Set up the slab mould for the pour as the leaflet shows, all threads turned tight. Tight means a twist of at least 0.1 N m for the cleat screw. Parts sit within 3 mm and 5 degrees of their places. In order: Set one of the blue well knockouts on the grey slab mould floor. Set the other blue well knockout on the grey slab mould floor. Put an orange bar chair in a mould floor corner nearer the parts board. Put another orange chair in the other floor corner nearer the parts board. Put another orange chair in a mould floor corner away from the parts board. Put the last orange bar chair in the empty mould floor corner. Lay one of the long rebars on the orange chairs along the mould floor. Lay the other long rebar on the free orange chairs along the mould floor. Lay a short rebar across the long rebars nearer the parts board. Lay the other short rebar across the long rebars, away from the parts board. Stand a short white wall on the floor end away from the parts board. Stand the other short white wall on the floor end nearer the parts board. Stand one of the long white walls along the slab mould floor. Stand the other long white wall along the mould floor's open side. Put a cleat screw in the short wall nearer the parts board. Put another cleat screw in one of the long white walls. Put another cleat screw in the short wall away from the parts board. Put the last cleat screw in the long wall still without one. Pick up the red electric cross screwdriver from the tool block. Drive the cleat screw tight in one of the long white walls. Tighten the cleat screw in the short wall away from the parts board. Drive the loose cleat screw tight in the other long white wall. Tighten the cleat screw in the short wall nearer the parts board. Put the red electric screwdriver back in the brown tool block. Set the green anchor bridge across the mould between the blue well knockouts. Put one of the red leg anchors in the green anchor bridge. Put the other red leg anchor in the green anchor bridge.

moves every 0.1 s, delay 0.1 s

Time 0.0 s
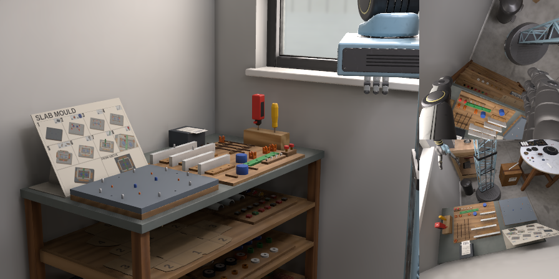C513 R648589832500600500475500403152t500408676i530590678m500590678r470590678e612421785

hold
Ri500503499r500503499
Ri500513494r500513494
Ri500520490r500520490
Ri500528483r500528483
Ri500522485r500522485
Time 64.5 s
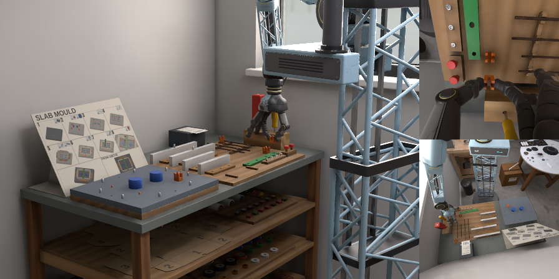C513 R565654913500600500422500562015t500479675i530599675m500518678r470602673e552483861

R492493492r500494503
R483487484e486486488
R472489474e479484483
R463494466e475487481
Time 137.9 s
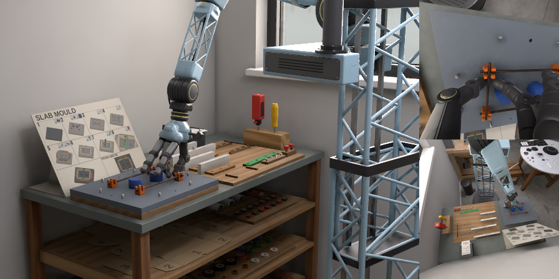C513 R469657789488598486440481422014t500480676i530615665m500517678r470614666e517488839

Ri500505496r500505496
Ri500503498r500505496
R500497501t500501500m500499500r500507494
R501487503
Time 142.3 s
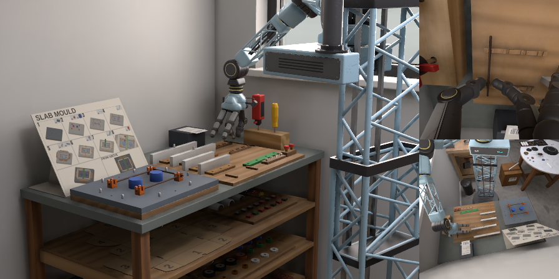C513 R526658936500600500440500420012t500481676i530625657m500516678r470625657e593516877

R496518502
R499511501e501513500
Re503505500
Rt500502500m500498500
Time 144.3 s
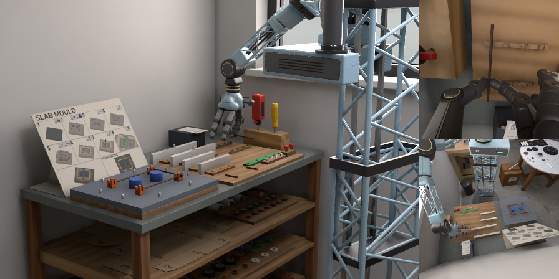C513 R523656937500600500440500420000t500487675i530605672m500510677r470608670e592516877

R500497499
R498487496i500497501r500496502
R494479490i500495502r500495502
R485481475
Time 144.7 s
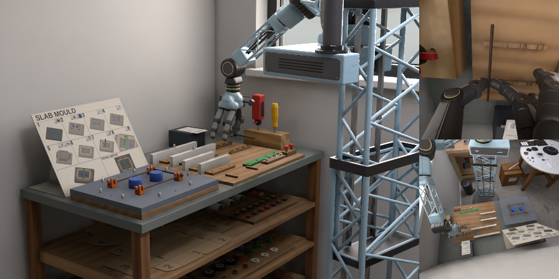C513 R523655937500600500440500420000t500487675i530599674m500510677r470601673e592514877

R478490461r500496502e492477497
R473496452r500497501e488479496
R472498450
R471498449
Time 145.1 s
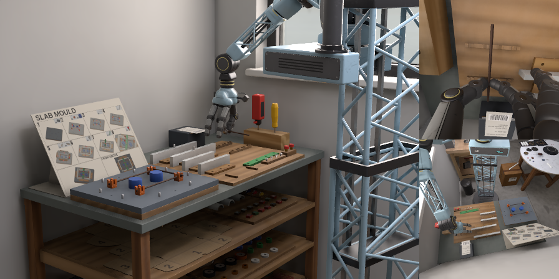C513 R516650923500600501440501420000t500487675i530595676m500510677r470596676e589504876

R471499449
R471499450e477485493
R472499450
R473499450
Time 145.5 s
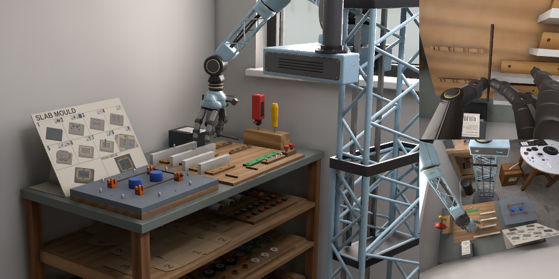C513 R503649900500600501440501420000t500487675i530595676m500510677r470595676e576495872

R472499449499500500500
R472499449e471489489
R472499449e471492489
R472499450
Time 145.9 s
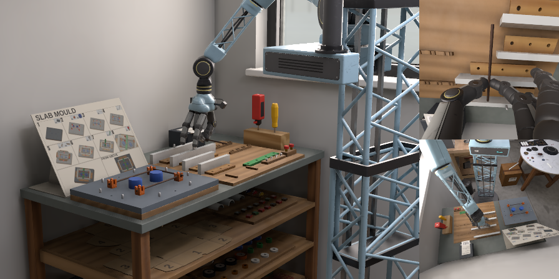C513 R493649882500600501440501420000t500487675i530595676m500510677r470595676e566491869

R472498450
R472499449499500501500
R473499449e467495483
R472499450e467496482
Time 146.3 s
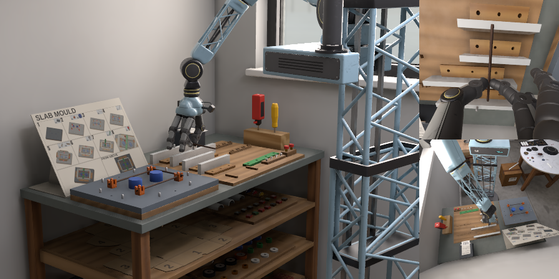C513 R481648861500600500440500420000t500487675i530595676m500510677r470595676e552487862

R472499449e467497481
R472499449e466497479
R473499449e466499478
R473498450e467500477
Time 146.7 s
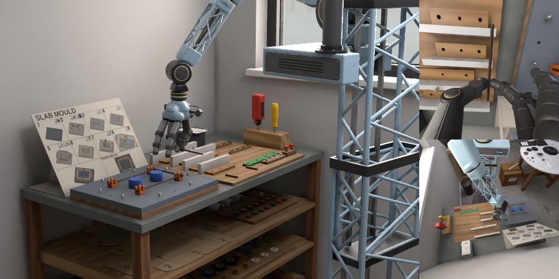C513 R470648841500600500440500420000t500487675i530595676m500510677r470595676e538486854

R472499449e467501476
R472499449e468502475
R473499449e469504475
R473499450
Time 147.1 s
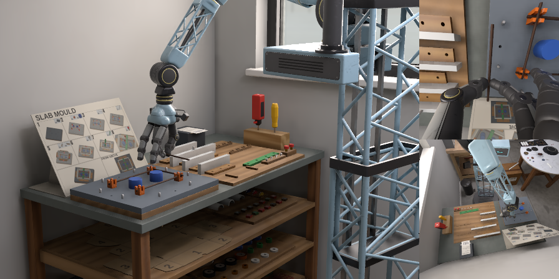C513 R459648820500600500440500420000t500487675i530595676m500510677r470595676e524486844

R473498450
R473498450
R473498450500501500500e473507472
R473499450
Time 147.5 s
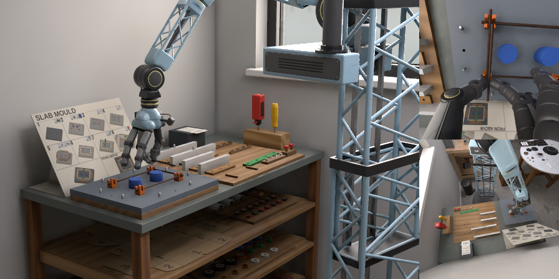C513 R446647797500600501440500420000t500487675i530595676m500510677r470595676e509488830

R473499450
R473499450
R473499450e477511470
R474501452e479514472
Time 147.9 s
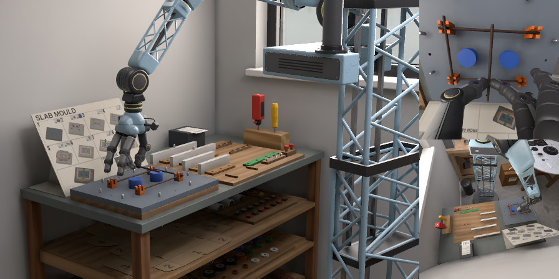C513 R436647779500600501439501421000t500487675i530595676m500510677r470595676e500490820

R478505459
R486513473
R493517487499500501500
R498513497
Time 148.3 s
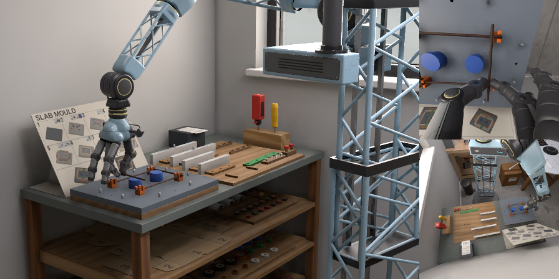C513 R427649763500600501439501421000t500487675i530595676m500510677r470595676e492497809

hold
R501500500
hold
hold
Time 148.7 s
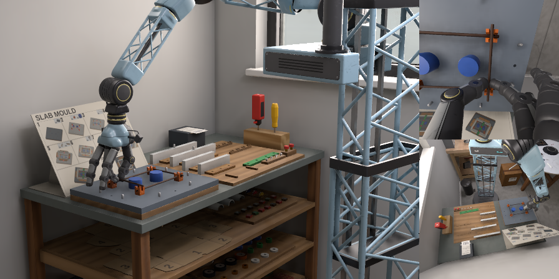C513 R426653762500600500439500421000t500487675i530595676m500510677r470595676e491499808

hold
R500499500
R500499500
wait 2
R500503500
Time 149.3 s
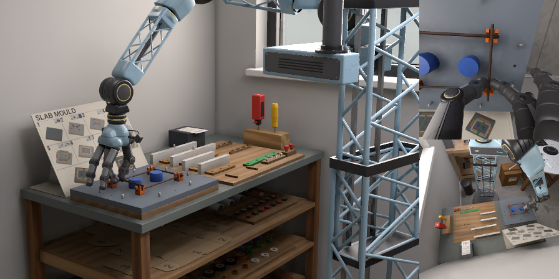C513 R426653762499600500439500421000t500487675i530595676m500510677r470595676e492499808

R500507500
R500510500
R500509500
R501505500
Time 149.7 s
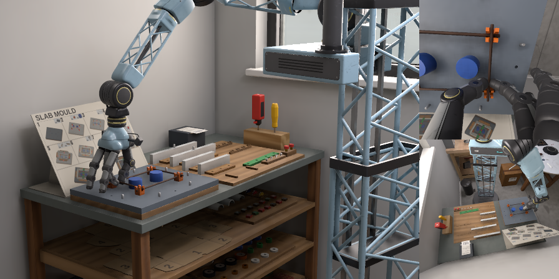C513 R426656762500600500439500421000t500487675i530595676m500510677r470595676e491501808

hold
hold
hold
hold
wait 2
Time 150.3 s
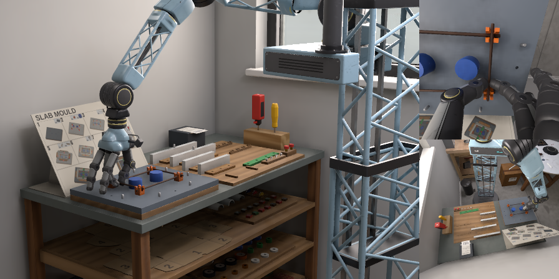C513 R426656762499600500439500421000t500487675i530595676m500510677r470595676e491502808

Rt500510496m500485494
Rt500502499m500497499
Rt500499500m500501500
hold
R500501500t500499500
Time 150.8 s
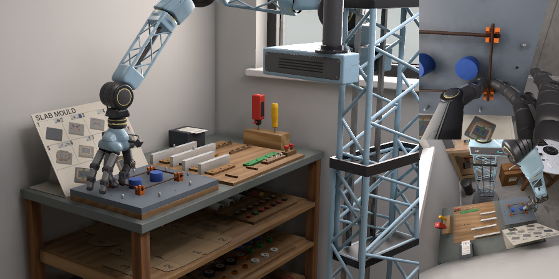C513 R426656762499600500439500421003t500486675i530595676m500512678r470595676e491502808

Rt500499500m500500499
Rt500496500m500503500
Rt500495500m500504500
Rt500496500i500502499r500502499
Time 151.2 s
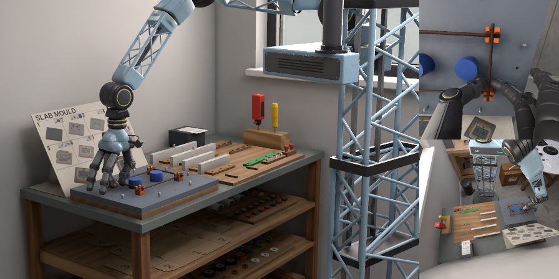C513 R426657762500600500439500421007t500483676i530595676m500514678r470595676e491502808

Rt500498500i500515492r500514492
Ri500517491m500502500r500520489
Ri500516490r500518489
Ri500515489r500513491
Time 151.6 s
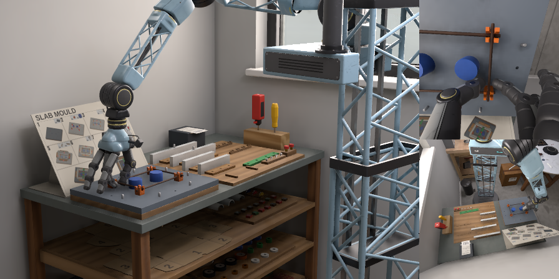C513 R426657762499600500439500421013t500481676i530609669m500517678r470610668e491502808

Ri500513490r500511492
hold
R500497500i500505496r500505496
R500489500
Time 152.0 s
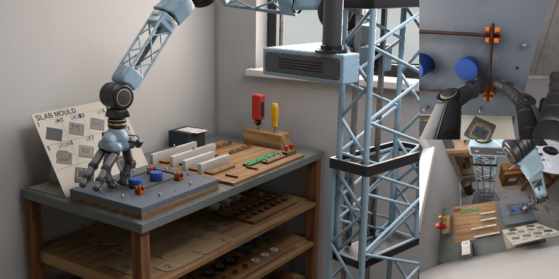C513 R426656762499600500439500421013t500481676i530623658m500517678r470623658e491502808

R500483500r500501499
R501481500r500503497
R501486500e504491504
R500492501e502497503
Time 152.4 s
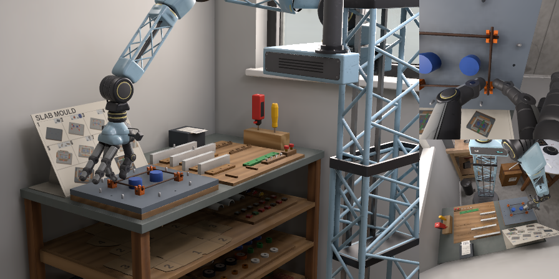C513 R427650762499600500439500421013t500481676i530624657m500517678r470622659e492497808

Re501500502
R500500500
hold
hold
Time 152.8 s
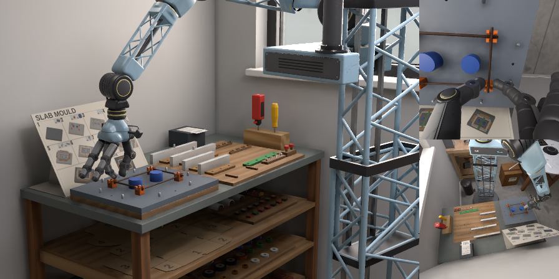C513 R426649762499600500439500421013t500481676i530624657m500517678r470622659e492496809

hold
Rt500492503i500497503m500507503r500500499
Rt500475507i500488510m500529507r500490507
Rt500447506i500476516m500546505r500484511
Rt500437499i500472517m500558499r500479513
Ri500479511r500486507
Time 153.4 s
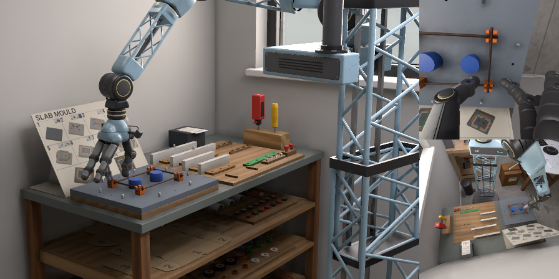C513 R426649762499600500439500421061t500459682i530613667m500543684r470609669e492496809

Rt500473493i500488505m500529493r500494502
Rt500485494i500494502r500501498
Rr500504497
R501499501t500497498i500498501m500501499r500500498
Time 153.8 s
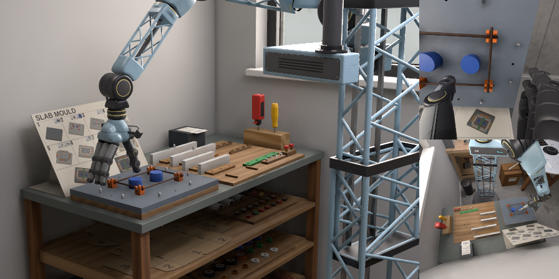C513 R426649762499600500439500421152t500412678i530591677m500588679r470590680e492496809

R504497505500501500500t500503499i500495500m500495500r500497497
R507494510500503500500t500507499i500491500m500492500r500493497
R510492514500505500500t500509500i500490500m500490500r500492498
R511493516500506500500t500510500i500490500m500490500r500492499
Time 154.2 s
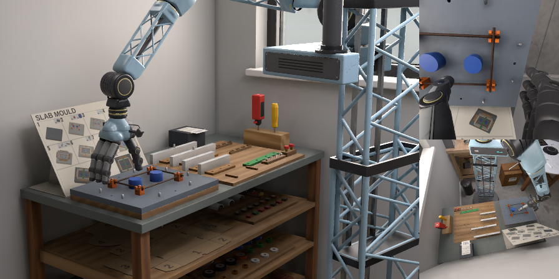C513 R428648764499600500438500422149t500412676i530585678m500584678r470584679e493495810

R512495518500508500500t500510500i500490500m500490500r500491500
R513498520500510500500t500508500i500489500m500490500r500490500e510492513
R515499522500511500500t500506500i500489500m500489500r500489500
R515499523500511500500t500506500i500489500m500489500r500489500
